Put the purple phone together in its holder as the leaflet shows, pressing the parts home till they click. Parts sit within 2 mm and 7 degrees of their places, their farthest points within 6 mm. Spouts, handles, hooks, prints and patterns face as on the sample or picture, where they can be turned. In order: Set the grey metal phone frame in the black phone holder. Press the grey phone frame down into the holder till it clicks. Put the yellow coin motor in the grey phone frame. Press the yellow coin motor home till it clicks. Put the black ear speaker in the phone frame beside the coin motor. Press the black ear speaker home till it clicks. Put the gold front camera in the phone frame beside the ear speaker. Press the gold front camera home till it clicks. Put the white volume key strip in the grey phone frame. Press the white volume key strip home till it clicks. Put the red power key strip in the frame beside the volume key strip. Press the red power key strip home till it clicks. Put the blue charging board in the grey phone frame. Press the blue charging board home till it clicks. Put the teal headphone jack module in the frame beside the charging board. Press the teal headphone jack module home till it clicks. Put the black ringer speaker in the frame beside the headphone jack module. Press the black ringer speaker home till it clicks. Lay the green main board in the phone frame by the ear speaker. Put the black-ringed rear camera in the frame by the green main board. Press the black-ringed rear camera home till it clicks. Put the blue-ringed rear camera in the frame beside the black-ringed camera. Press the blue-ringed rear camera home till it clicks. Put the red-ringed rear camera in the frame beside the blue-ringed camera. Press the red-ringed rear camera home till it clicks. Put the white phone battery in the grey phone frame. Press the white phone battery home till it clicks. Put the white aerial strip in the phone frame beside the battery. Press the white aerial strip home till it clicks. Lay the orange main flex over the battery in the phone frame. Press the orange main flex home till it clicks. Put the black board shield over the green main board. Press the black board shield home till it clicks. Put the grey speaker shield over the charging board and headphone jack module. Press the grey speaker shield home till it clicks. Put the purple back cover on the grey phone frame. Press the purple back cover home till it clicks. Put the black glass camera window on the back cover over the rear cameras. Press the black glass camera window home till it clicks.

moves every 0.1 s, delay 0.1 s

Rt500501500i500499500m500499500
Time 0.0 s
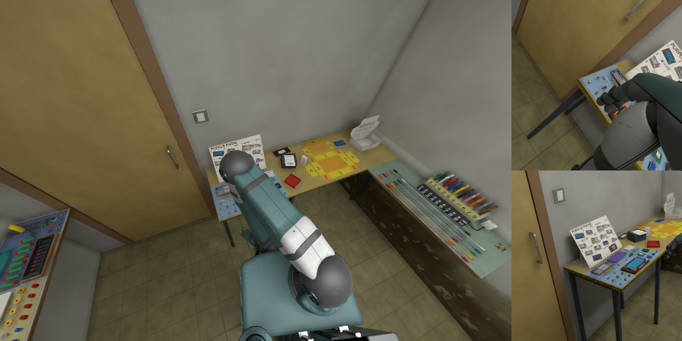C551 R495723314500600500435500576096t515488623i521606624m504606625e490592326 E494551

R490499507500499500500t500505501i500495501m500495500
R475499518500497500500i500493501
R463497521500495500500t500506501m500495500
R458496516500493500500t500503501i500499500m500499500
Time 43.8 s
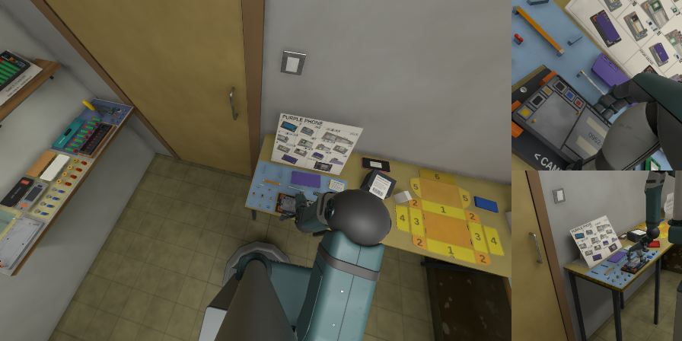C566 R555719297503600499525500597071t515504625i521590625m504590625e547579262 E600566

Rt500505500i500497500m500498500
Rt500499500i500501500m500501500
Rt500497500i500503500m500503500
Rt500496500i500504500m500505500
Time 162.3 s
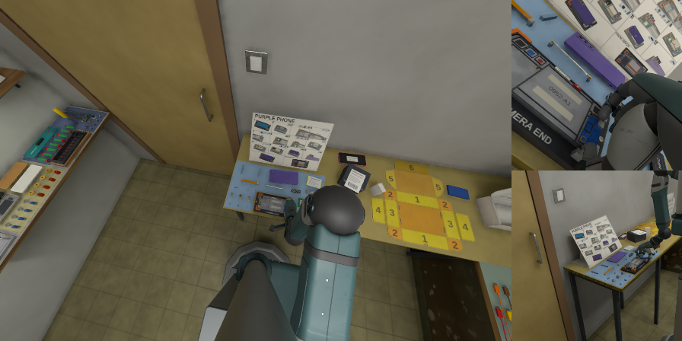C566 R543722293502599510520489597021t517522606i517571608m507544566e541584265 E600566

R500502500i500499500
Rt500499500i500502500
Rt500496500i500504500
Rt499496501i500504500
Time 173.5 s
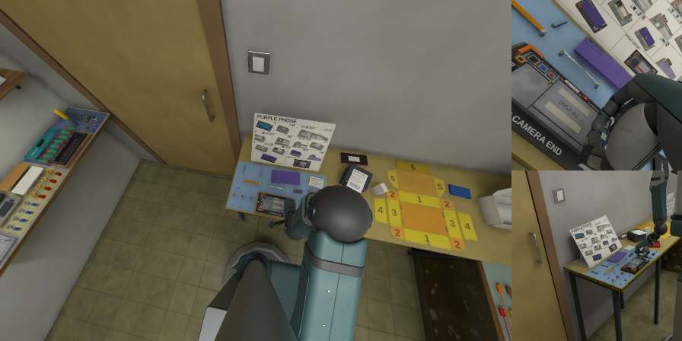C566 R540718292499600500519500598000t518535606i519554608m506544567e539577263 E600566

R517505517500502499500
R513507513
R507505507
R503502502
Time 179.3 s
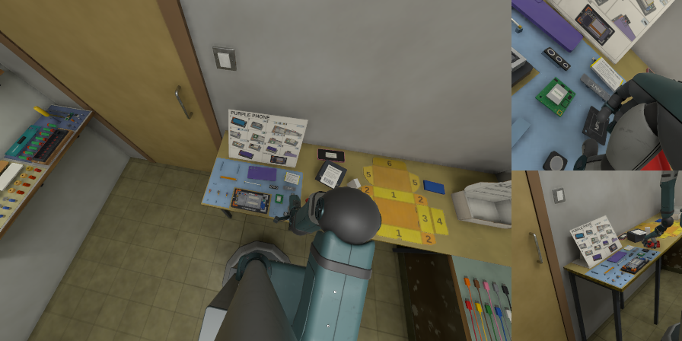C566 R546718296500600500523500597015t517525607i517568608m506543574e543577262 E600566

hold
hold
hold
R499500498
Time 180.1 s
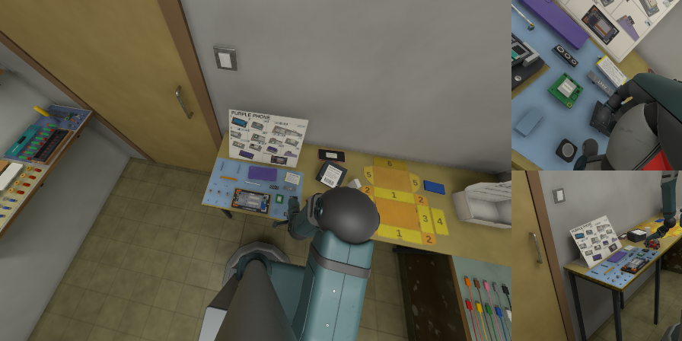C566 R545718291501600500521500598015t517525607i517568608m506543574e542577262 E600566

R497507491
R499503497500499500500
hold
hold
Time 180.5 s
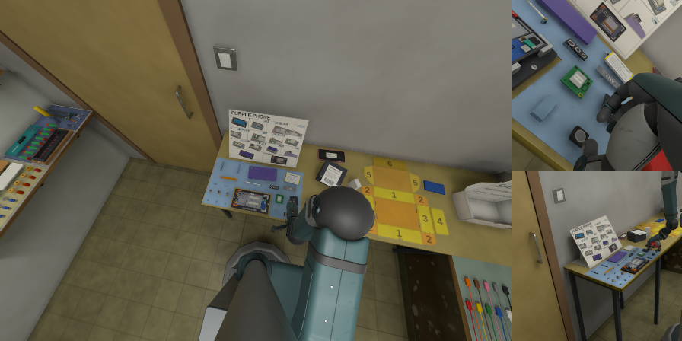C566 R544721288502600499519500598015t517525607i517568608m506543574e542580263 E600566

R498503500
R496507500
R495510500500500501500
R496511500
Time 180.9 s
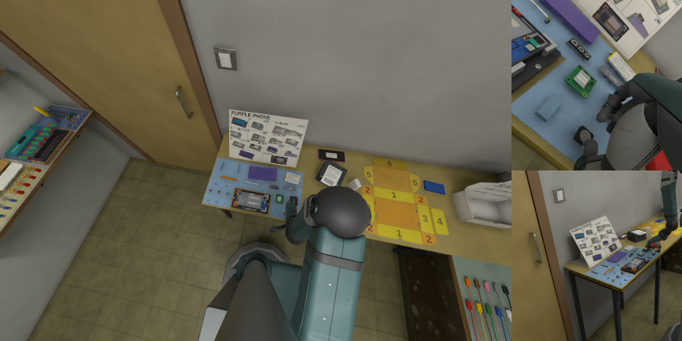C566 R543723288501600499519500598015t517525607i517568608m506543574e541581264 E600566

R498509500501501501500
R500506500
hold
hold
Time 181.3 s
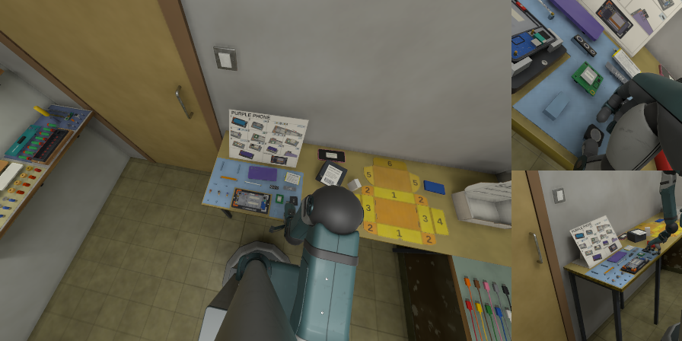C566 R542726288500600500520500598015t517525607i517568608m506543574e541585266 E600566

Rt500505500i500495500
hold
Ri500495500
Ri501495500
Rt500501500i501495500
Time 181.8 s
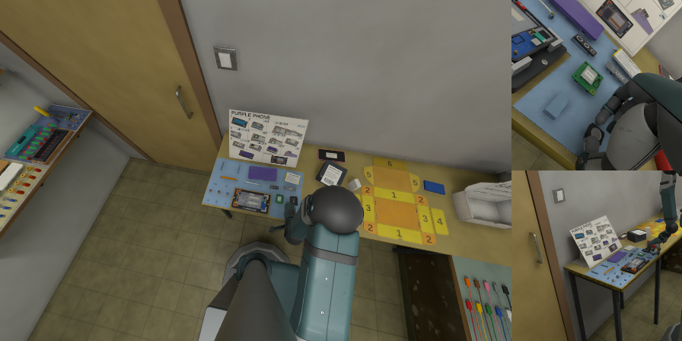C566 R542726288500600500520500598008t517530607i518564608m506543574e541585266 E600566

Rt501502500i501495500
Rt500500499i500499499
Rt500501498i500498498m500500498
Rm500500497
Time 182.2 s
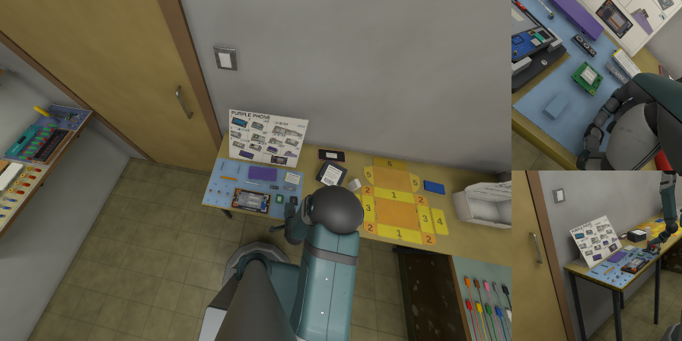C566 R542726288500600500520500598006t518530607i518560609m506543574e541585266 E600566

R500498500t500503499i500497499m500500497
R500494500m500500497
R500487503m500500497
R501482507i501496498m500500497
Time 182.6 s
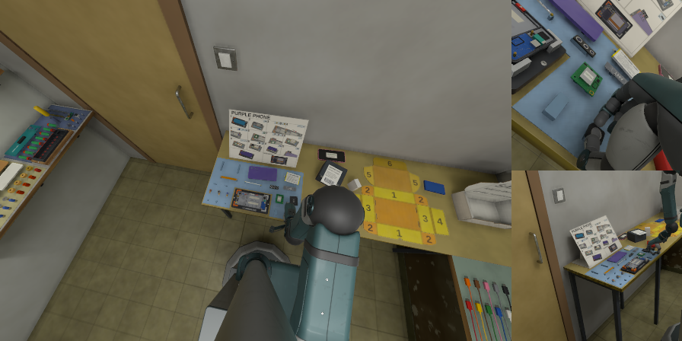C566 R542725288500600500520500598006t517531607i518561608m506543571e541584265 E600566

R502482512
R503487515m500501498
R502493511
hold
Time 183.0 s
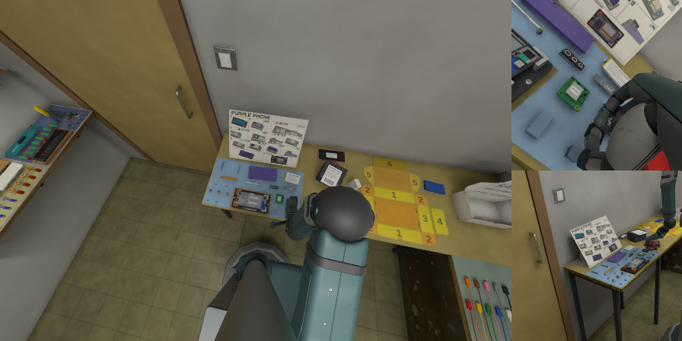C566 R543718293500600500520500598006t518531607i518561608m506544568e540577263 E600566

hold
hold
B496500500
B484500500
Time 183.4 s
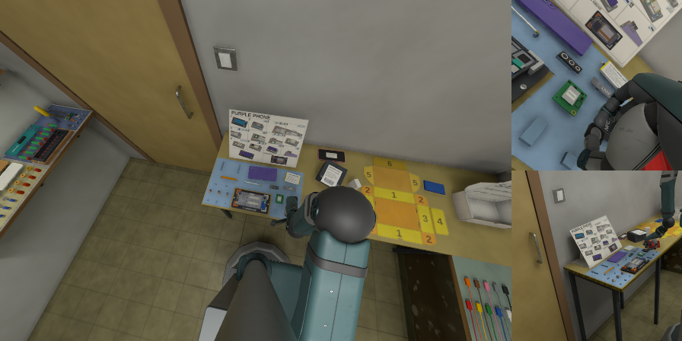C566 R543718294500600500520500598006t518531607i518561608m506544567e540577262 E600566

B468500500
B455500501
B448500501
B449500501
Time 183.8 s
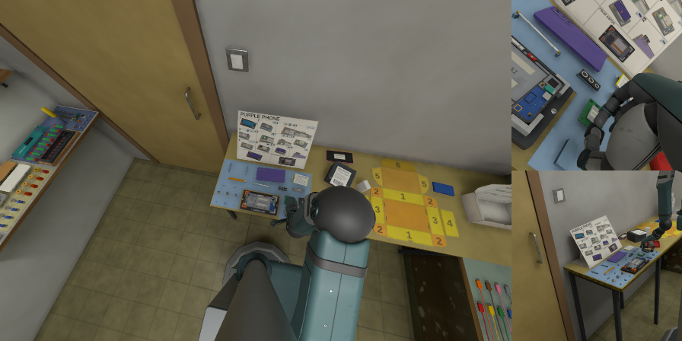C566 R543718294500600500520500598006t518531607i518561608m506544567e543577262 E600566

B457500501
R502500500 B470500501
B486500500
hold
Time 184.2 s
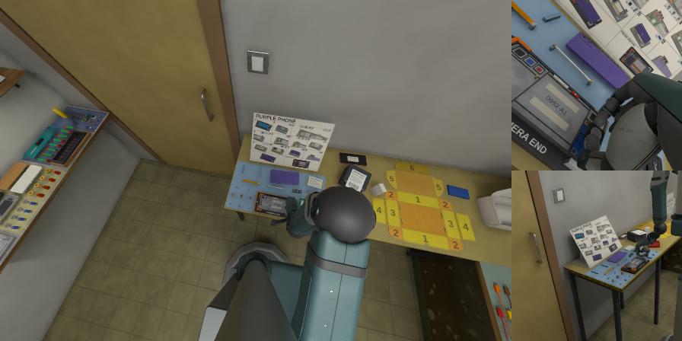C566 R544718294501600500520500598006t518531607i518561608m506544567e542577262 E600566

hold
hold
hold
hold
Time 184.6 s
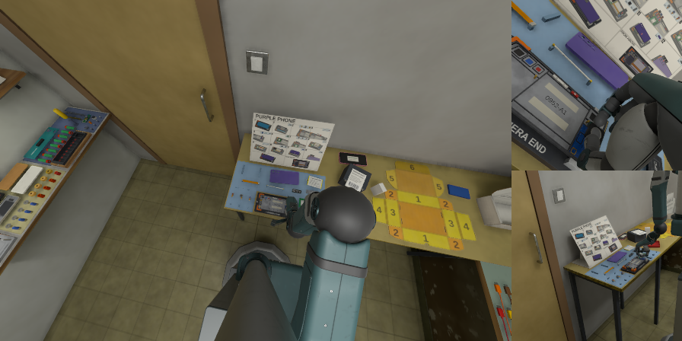C566 R543718294500600500520500598006t518531607i518561608m506544567e541577262 E600566

hold
R503501511
R505502521
R506505522
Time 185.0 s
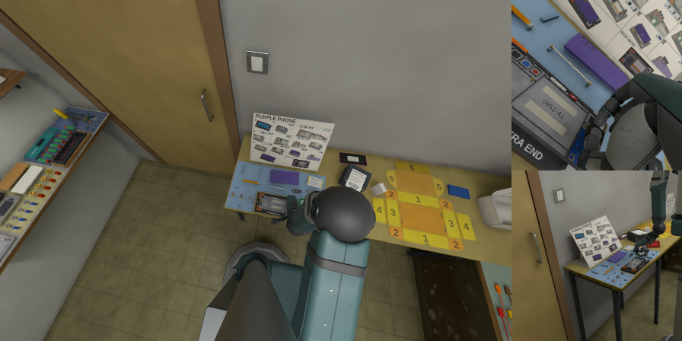C566 R544718297500600500520500598006t518531607i518561608m506544567e541577263 E600566

R505507517
R503505509500500500500
hold
hold
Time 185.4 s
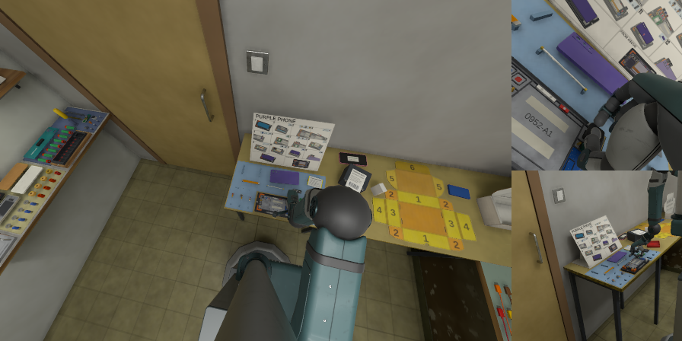C566 R545720303500600500520500598006t518531607i518561608m506544567e541580264 E600566

hold
R500502500
R499505500
R499505499
R499504499500501501500t500501499i500497499m500500499
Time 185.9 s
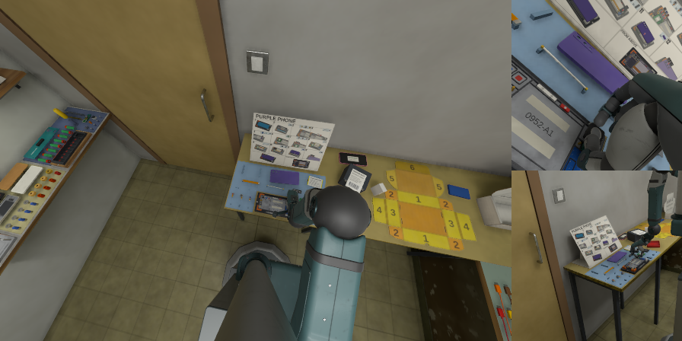C566 R545721303500600500520500598006t518531607i518561608m506544567e541581264 E600566

R500502500i500499500m500500499
R500501500500500500500t500499500i500501500m500500501
Rt500496501i500503500m500500501
Rt500495502i500504500
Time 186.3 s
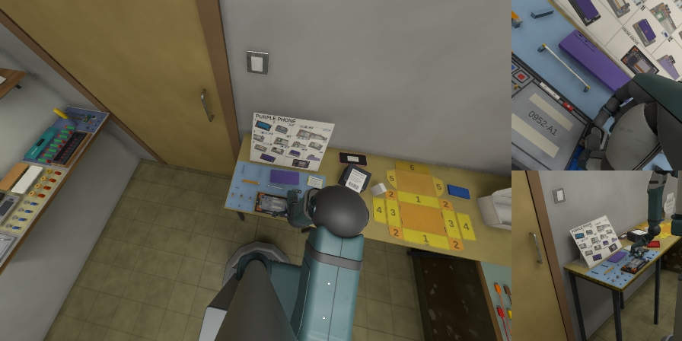C566 R545722303500600500521500598006t517532606i518561609m506544567e541582265 E600566

Rt500496501i500503500
hold
Rt500497501
Rt500497501
R500499500t500497501
R501497500t500497501
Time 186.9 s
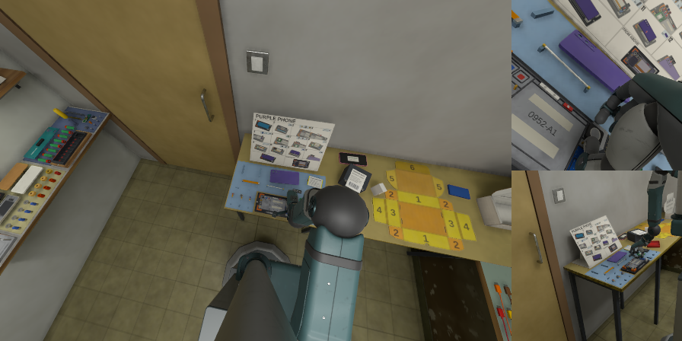C566 R545722303500600500521500598011t517528606i518565609m506544567e541582264 E600566

R504496504502500499500t500497501
R507496508504500498500t500501500i499501500m500500502
R508498510505500498500t500503499i499501499m500499505
R508499509504500498500m500499505
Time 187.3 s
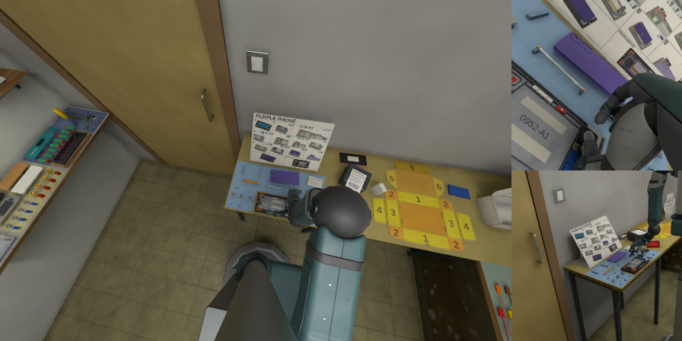C566 R547721305501600502520498598014t517525607i518565609m506544568e542581264 E600566

R505499505m500500504
R502499501501500500500
hold
R500500500m500500501
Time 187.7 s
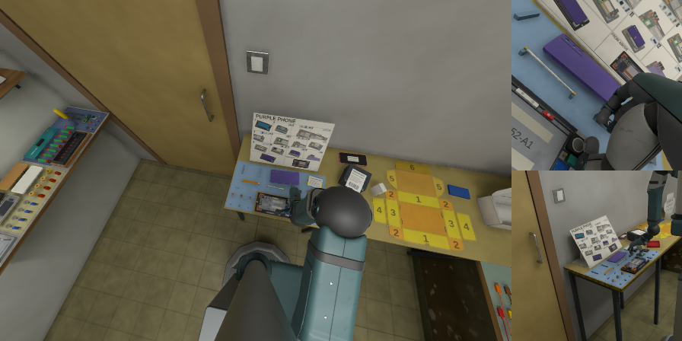C566 R549720307503600506521494598011t517528606i517566608m506544573e543582264 E600566

R499500500
R495502501
R491503501501500502500
R493505501
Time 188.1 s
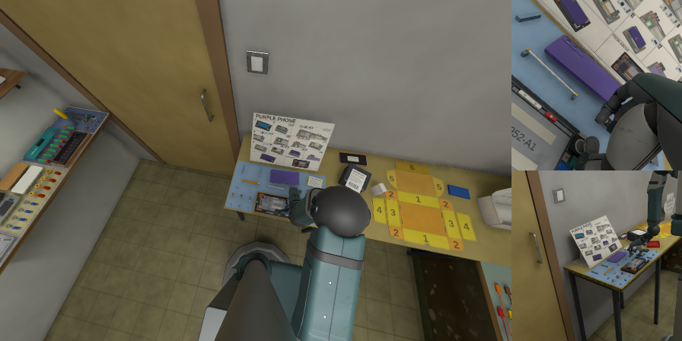C566 R547721308502600506520493598011t517529606i517566608m506544574e542582264 E600566

R497507500
R499507499
R500508499t501499502
R500507500
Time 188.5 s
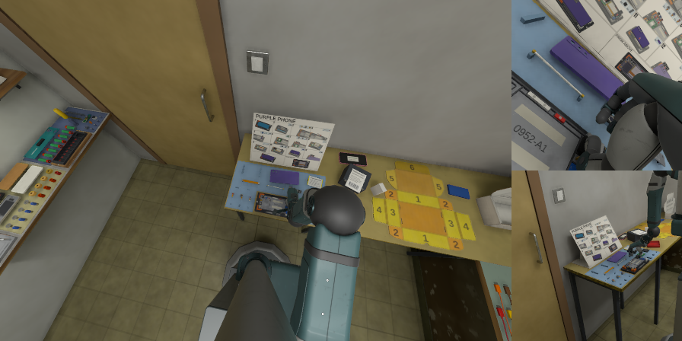C566 R546723308501600507521493598010t517530604i517566608m506544574e541584266 E600566

hold
Rt501497504
hold
R500505500500500500500t500489505i499506500
R500500500498500500500t501486506i499507500
R500493500496500501500t500485506
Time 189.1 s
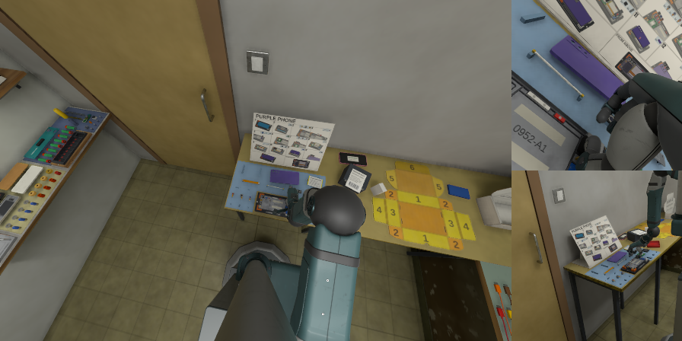C566 R546722308501600506521494598013t517528605i517569608m506544574e541584265 E600566

R499489498496500501500t501487503
R499487498497500500500t500495500
R500491499498500500500t499503497
R500497500499500500500t499506498
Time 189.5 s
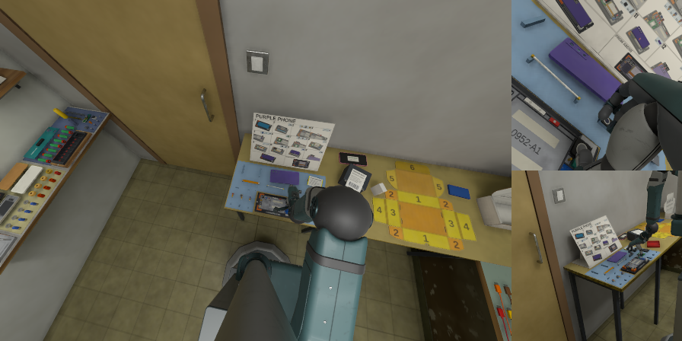C566 R546718307500600500521500598028t517515609i516573608m506544574e541579263 E600566

Rt499505498
R500500499
B501500500
B510500500
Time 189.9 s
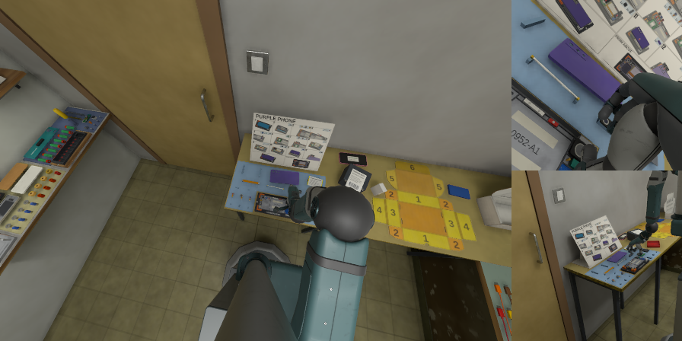C566 R546718307500600500521500598023t516520607i516573608m506544574e541578263 E600566

B525500500
B539500500
B545500500
B541500500
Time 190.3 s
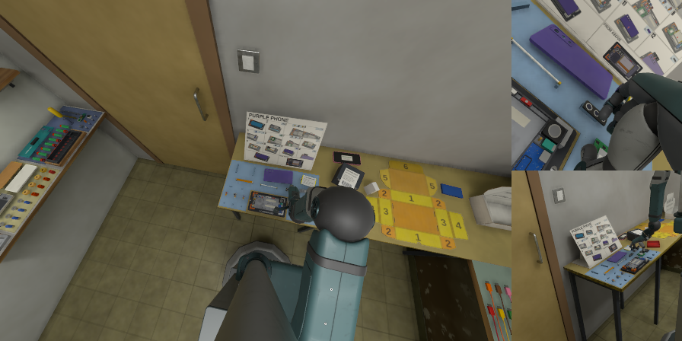C566 R546718307500600500521500598023t516520607i516573608m506544574e538578263 E600566

B529500500
hold
hold
hold
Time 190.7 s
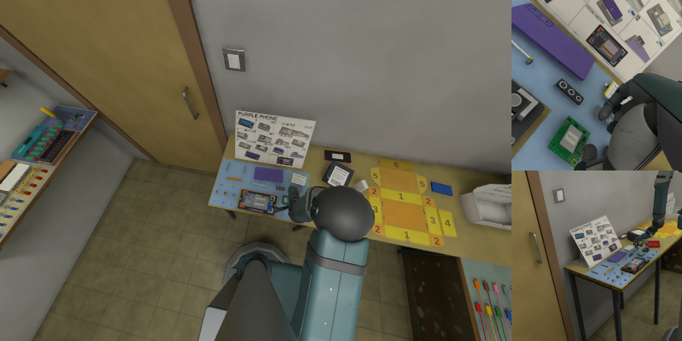C566 R545718307500600500521500598023t516520607i516573608m506544574e540578263 E600566

hold
hold
hold
hold
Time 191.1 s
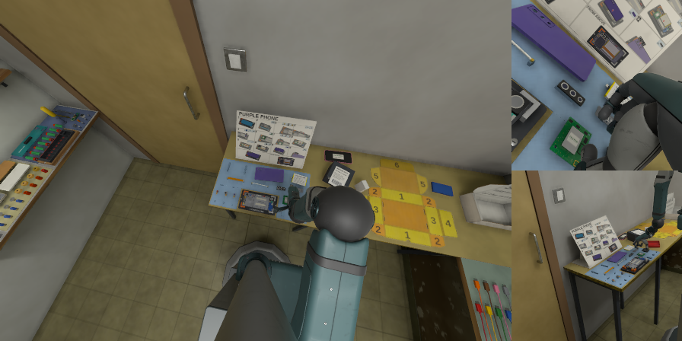C566 R546718307500600500521500598023t516520607i516573608m506544574e540578263 E600566

R498505499500499500500
R498510498500499499500
hold
R499502500
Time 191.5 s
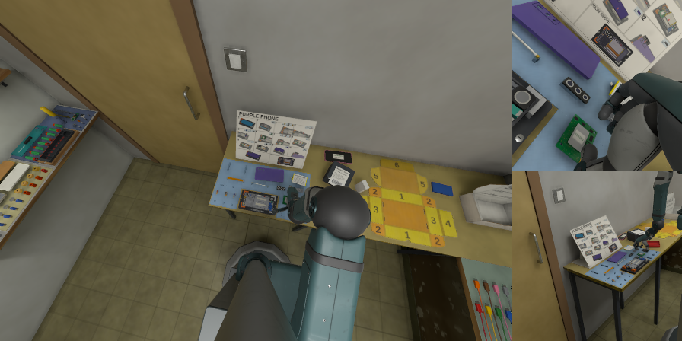C566 R545720306500600500519500598023t516520607i516573608m506544574e541580264 E600566

R500500500500500500500
hold
R500500500
R498503499
R496507499
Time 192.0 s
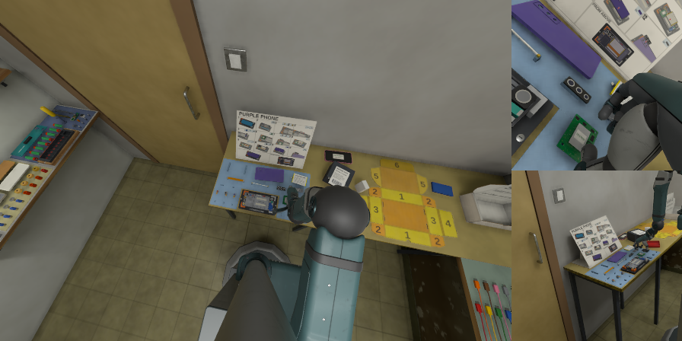C566 R545720306500600500519500598023t516520607i516573608m506544574e541581264 E600566

R496510500
R497512500500500500500
R498510499
R499505500
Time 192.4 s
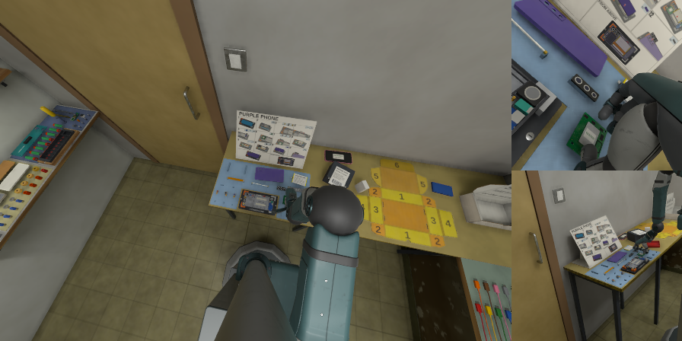C566 R544724306500600500519500598023t516520607i516573608m506544574e540584265 E600566

R500502500
hold
hold
Rt501503500i501495500
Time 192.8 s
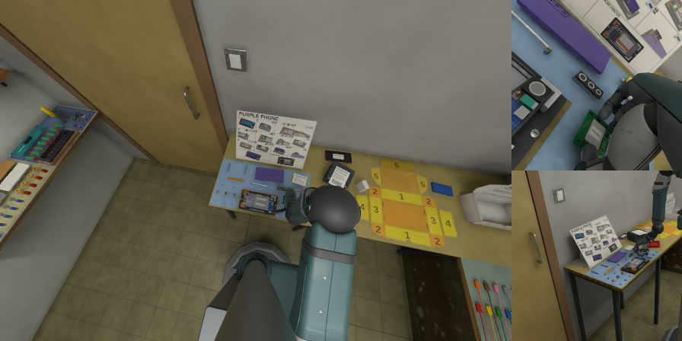C566 R544726306500600500519500598023t516520607i517573608m506544574e540586266 E600566

hold
Ri501495500
Rt500503500i500495500
Rt500503500i500495500
